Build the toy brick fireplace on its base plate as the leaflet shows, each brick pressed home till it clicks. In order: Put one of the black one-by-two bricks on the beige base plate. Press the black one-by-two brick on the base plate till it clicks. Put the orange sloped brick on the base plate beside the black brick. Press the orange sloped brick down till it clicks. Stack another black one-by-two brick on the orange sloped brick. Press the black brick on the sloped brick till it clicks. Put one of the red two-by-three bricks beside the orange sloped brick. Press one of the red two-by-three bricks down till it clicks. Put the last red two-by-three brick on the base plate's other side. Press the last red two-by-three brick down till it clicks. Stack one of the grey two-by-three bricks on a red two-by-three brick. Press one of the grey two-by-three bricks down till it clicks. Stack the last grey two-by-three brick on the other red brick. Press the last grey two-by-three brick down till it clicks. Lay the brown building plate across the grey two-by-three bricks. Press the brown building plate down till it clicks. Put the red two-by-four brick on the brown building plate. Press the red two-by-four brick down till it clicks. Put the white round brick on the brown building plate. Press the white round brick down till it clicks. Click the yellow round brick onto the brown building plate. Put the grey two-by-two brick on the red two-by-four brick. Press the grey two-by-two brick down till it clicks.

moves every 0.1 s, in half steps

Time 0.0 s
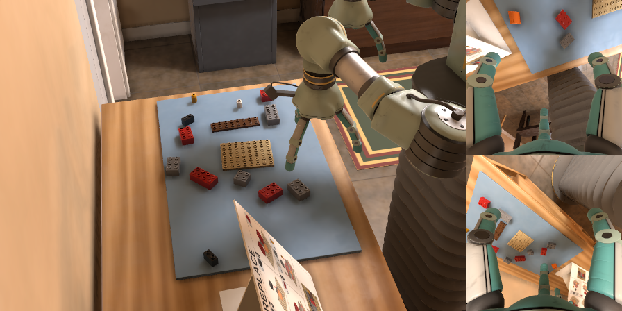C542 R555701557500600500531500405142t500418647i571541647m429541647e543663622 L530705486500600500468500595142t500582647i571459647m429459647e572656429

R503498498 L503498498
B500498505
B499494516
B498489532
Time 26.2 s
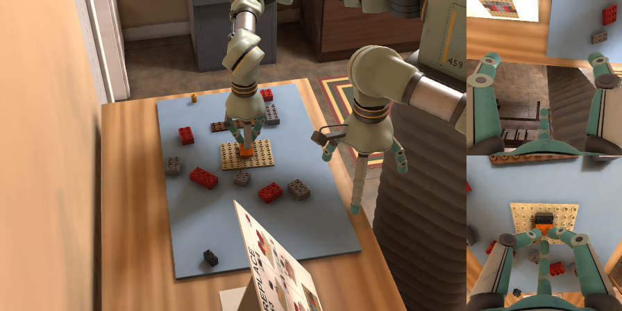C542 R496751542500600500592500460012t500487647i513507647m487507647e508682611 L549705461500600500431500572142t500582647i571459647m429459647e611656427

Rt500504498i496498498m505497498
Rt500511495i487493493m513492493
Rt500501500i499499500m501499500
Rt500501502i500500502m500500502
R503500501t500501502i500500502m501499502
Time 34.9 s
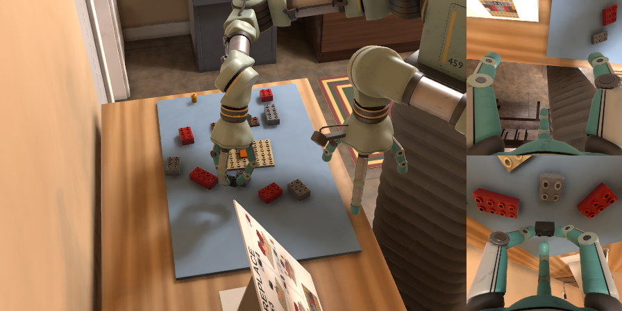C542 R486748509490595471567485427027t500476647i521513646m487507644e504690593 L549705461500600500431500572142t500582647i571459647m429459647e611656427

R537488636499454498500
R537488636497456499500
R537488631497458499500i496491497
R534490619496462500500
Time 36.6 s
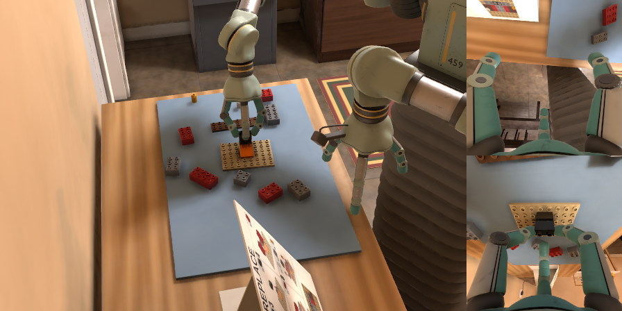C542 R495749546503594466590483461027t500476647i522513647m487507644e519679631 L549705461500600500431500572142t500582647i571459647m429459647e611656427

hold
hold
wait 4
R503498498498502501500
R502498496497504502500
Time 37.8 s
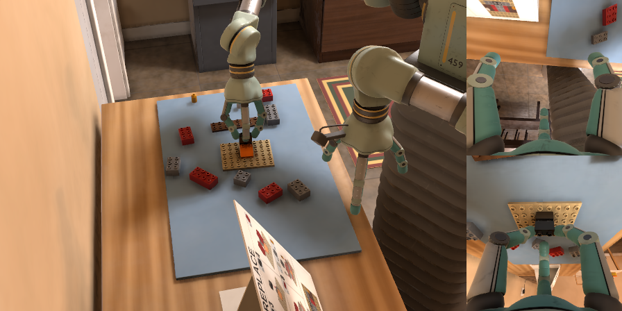C542 R495750545502594465590483460027t500476647i522513647m487507644e519679631 L549705461500600500431500572142t500582647i571459647m429459647e611656427

R502506499
R503504498i494493497
R504502500
hold
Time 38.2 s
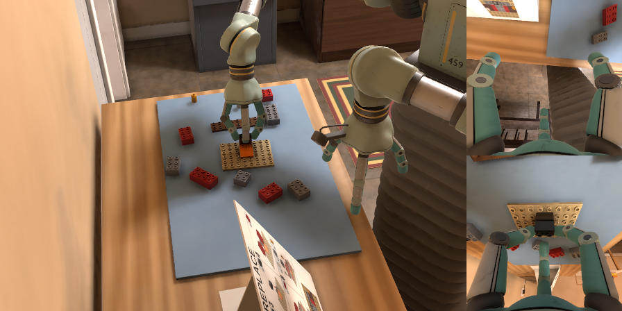C542 R495751545502594465590483460027t500476647i522513646m487507644e519679630 L549705461500600500431500572142t500582647i571459647m429459647e611656427

hold
R503502501t500505498i496494498
Rt500502499i499498499
Rt500499500i501500500m499500500
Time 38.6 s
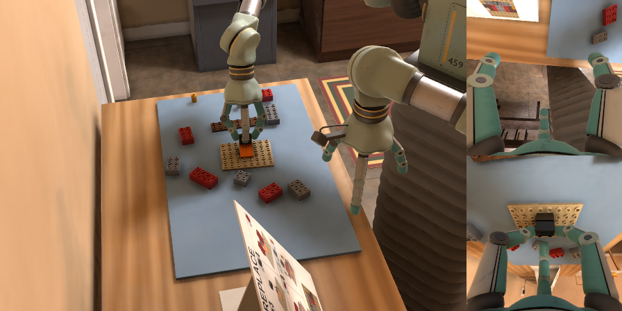C542 R495751545502594465590483460027t500476646i522514646m487507644e519679630 L549705461500600500431500572142t500582647i571459647m429459647e611656427

R504500500t500497500i502501500m498501500
R504498500t500496500i503501500m496502500
R504492500t500496500i504502500m496503500
R503480501t500495500i505502500m491506502
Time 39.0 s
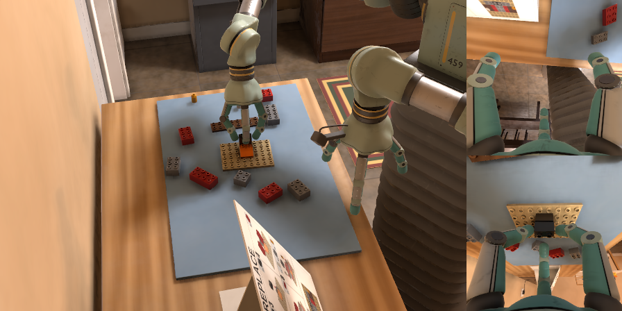C542 R495751545502594465590483460036t500471647i525515646m483510644e519679630 L549705461500600500431500572142t500582647i571459647m429459647e611656427

R503466501501500502500i502501500m491506502
R503464501513500502500i501500500m492505502
R504470502526500501500m495503501
R502480503538500501500m497502501
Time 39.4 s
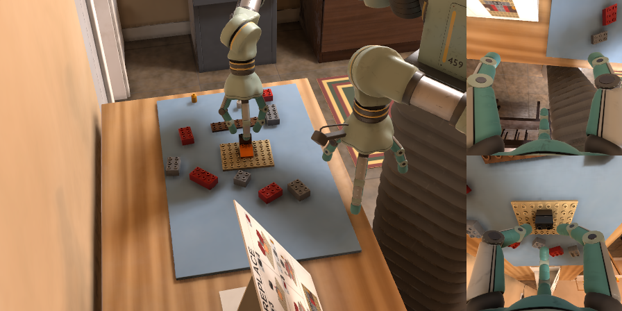C542 R495746546501596473590487458046t500468647i527516646m474515646e518679629 L549705461500600500431500572142t500582647i571459647m429459647e611656427

R503488505543500503500m498501501
R503492505543500503500e460506435
R503494505538500501500t500504500i497498500m503498500e465502439
R502498503526502501500t500512500i490494500m510494500
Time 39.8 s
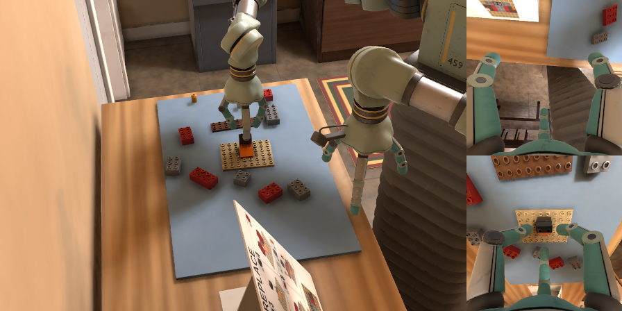C542 R495745547500600496590499457043t500471647i526515646m474515646e512680619 L549705461500600500431500572142t500582647i571459647m429459647e611656427

R502502503t500512500i490494500m510494500
R503504501t500512500i490494500m510494500
Rt500511500i489494500m510494500
R504500500t500507497i491495496m509495496
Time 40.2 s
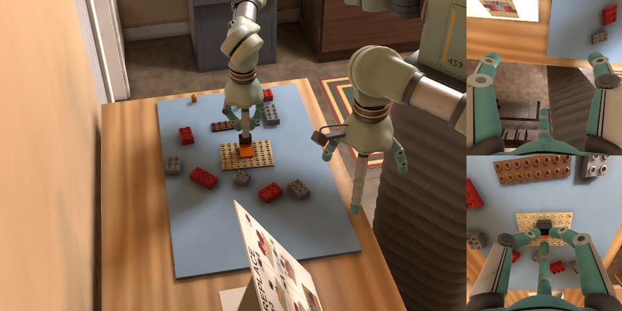C542 R495746548500600500590500456014t500486647i514508647m487508647e510681617 L549705461500600500431500572142t500582647i571459647m429459647e611656427

Rt500503500i498499500m502499500
Rt500505498i494497497m506497497
Rt500514493i484491490m516491490
Rt500501500i499500500m501500500
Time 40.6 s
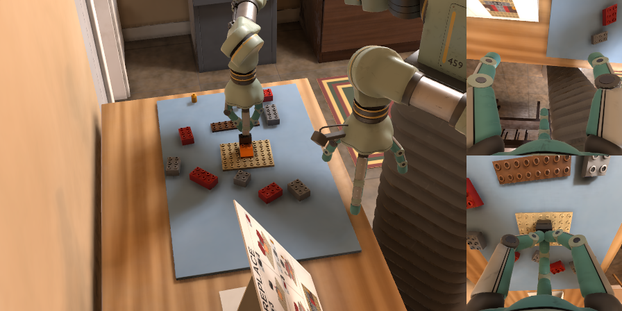C542 R495746548500600500590500456000t500493644i506504643m494504643e510681617 L549705461500600500431500572142t500582647i571459647m429459647e611656427

R503498501t500505497i493496496m507496496
R503500501t500499503i502501504m498501504
R502504499t500500502i501500503m499500503
R502510499t500501502i500500502m500500502
R503514498t500504500i497498500m503498500
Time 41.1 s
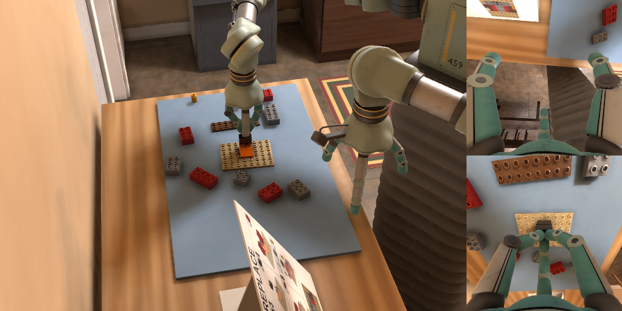C542 R495747548500600500590500456002t500492647i508505647m492505647e510681616 L549705461500600500431500572142t500582647i571459647m429459647e611656427

R504516500t500504500i496498500m504497500
R504520500t500502500i498499500m503498500
R503524501t500511494i487492491m514492491
R503532501t500522486i474485479m526485478
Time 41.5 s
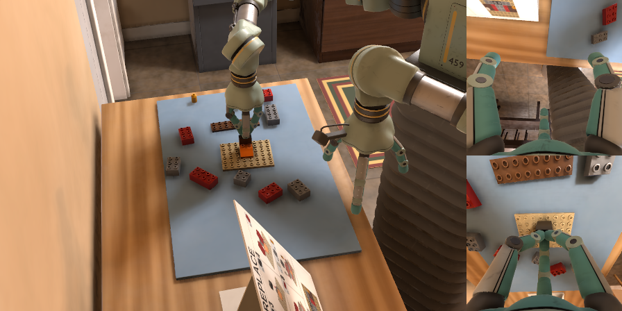C542 R495748548499600499590501456000t500494647i506504646m494504647e511682616 L550705461500600500431500572142t500582647i571459647m429459647e611656427

R504532500t500528479i467480469m534480467
Rt500527481m533481469
Ri469480471
Rm532480469
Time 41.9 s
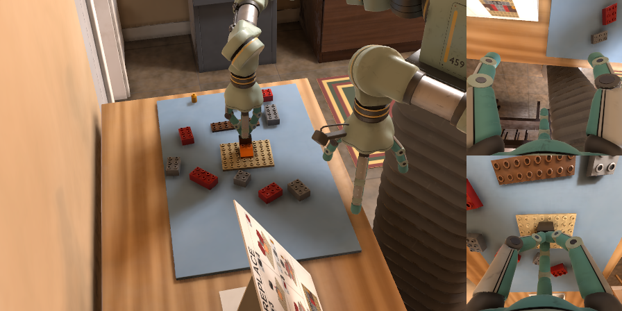C542 R495749548498600499589501455000t500496645i505505645m495504646e511682616 L550705461500600500431500572142t500582647i571459647m429459647e610656428

hold
R509526499
R509514499
R509502499t500525483i470481472
R509498499t500517489i478485481m524485479
R508494498501498497500t500501497i494495494m507495493
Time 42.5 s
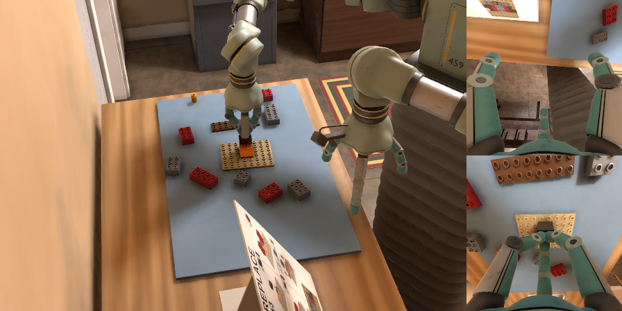C542 R495749548499600500590501456000t500496645i505504645m494504646e510682616 L549705461500600500431500572142t500582647i571459647m429459647e611656427

R509484495499496498500t500490501i507503501m493503500
R512472484500492500500t500493501i505502501m496502500
R521472456500484500500t500488502i511506502m489506501
R531482422500472500500t500483501i516509501m484509501
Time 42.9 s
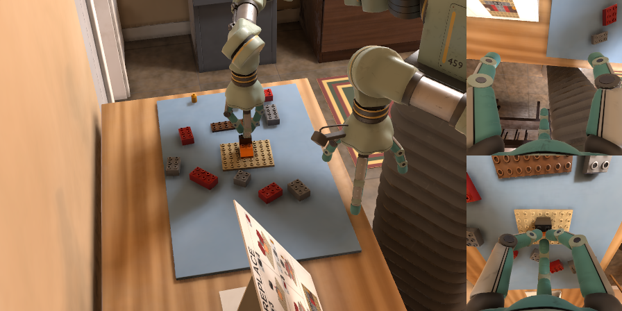C542 R496746545500600500591500460010t500486646i511506646m489506646e509681614 L549705461500600500431500572142t500582647i571459647m429459647e611656427

R541498391500462500500t500477501i522512501m479513501
R548504375500454500500t500477500i522512500m479513500
R550508367500452500500m485509500
R551508369500452500500
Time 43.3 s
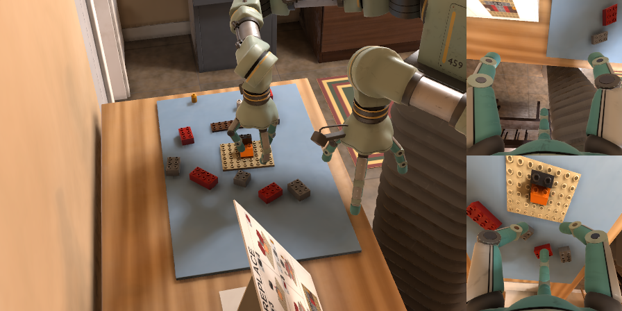C542 R504746525500600500599500483062t500460647i534519647m466520647e504685596 L549705461500600500431500572142t500582647i571459647m429459647e611656427

R547510381500456500500
R542512397500462500500t500499500i501501500
R531518422498470501500
R522520446498480501500
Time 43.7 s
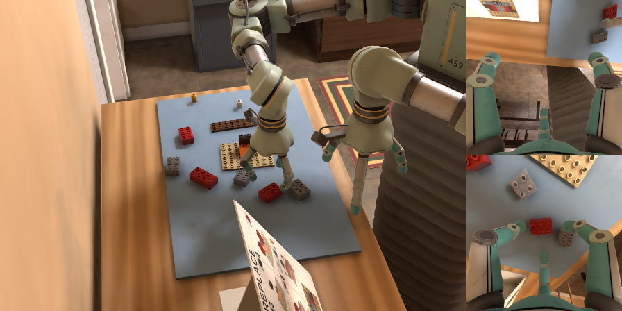C542 R511749507500600500600500507069t500458647i537521646m463521647e502687576 L549705461500600500431500572142t500582647i571459647m429459647e611656427

R513516471
R509508488500496500500
hold
R503498501
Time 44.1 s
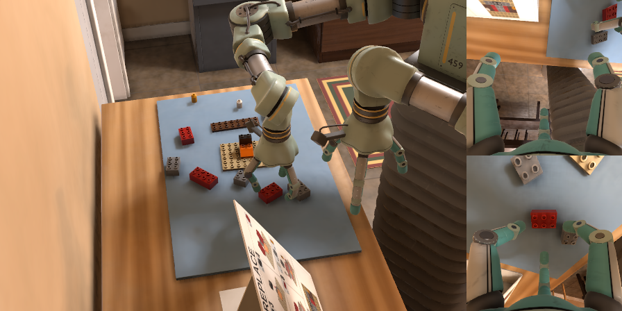C542 R512751503500600500599500512069t500458647i537521646m463521647e502688572 L549705461500600500431500572142t500582647i571459647m429459647e611656427

hold
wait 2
R503510501
R503524501
R501534502
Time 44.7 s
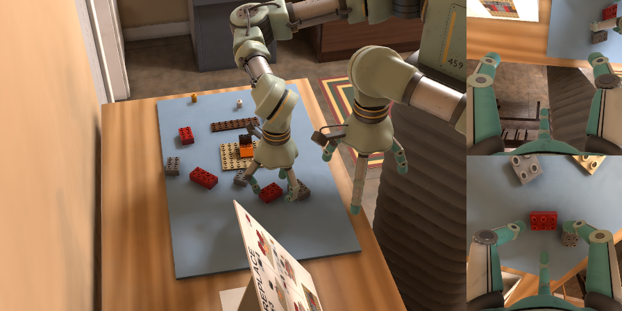C542 R512754503500600500599500512069t500458647i537521646m463521647e502690572 L549705461500600500431500572142t500582647i571459647m429459647e611656427

R501534502t500503500i497498500m503498500
R503524501t500504499i496498499m504497499
R503514501t500503500i498499500m503498500
R502504499t500510500i492495500m508495500
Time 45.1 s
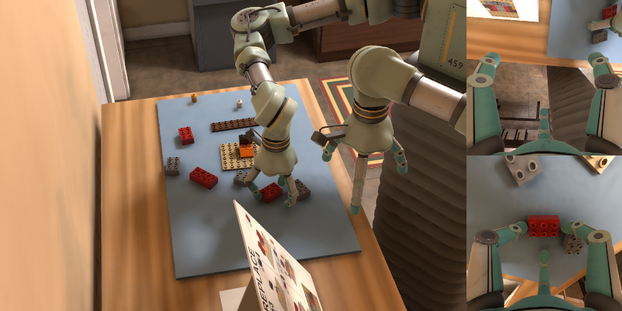C542 R512758503500600500599500512062t500461646i534520646m466519646e503692573 L549705461500600500431500572142t500582647i571459647m429459647e611656427

Rt500502500i497498500m503499500
R504500500t500506499i492496499m507496499
Rt500500499i501500500m504498500
Rt500504499i497498499m503498499
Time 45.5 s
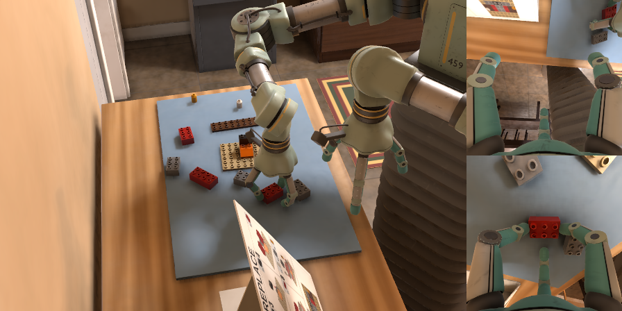C542 R512759503500600500599500512052t500465646i530518646m473516646e503693573 L549705461500600500431500572142t500582647i571459647m429459647e611656427

R503498501t500507499i495496499m505497499
hold
Ri494495499
Ri494494498
R503496501i494493498
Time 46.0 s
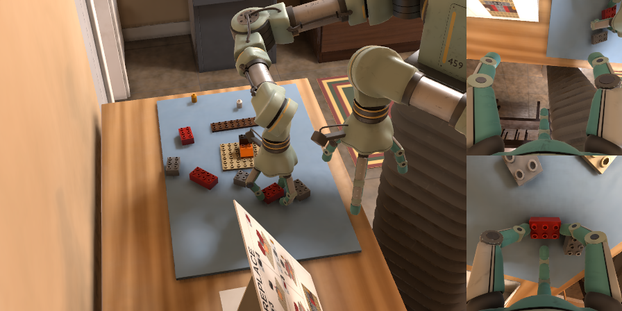C542 R512759503500600500599500512047t500467646i529519646m477513645e503693573 L549705461500600500431500572142t500582647i571459647m429459647e611656427

R503484501500498500500
R501472506500494500500
R501466525498482501500
R500468548498466501500
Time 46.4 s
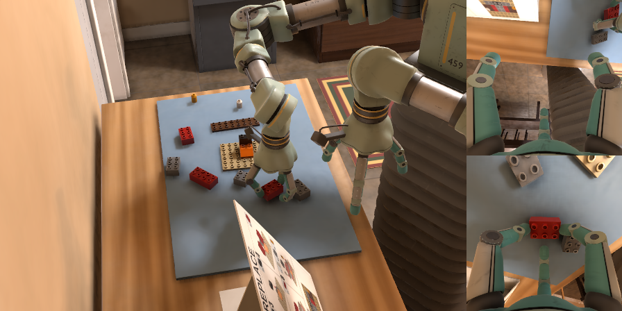C542 R512755504500600500599500515047t500467646i529519646m477513645e502691574 L549705461500600500431500572142t500582647i571459647m429459647e611656427

R501478573500450500500
R499486586500440500500
R498494596502434499500
R495496600500432500500i496492498
